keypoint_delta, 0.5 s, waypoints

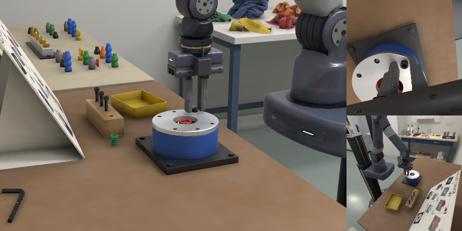R 49 380 1170, 0 100 -1, 92 0 39, 20. Base. Camera 1329, 0 33 95, 100 0 0

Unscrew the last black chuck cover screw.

R501502500516501508483501494 B500500500
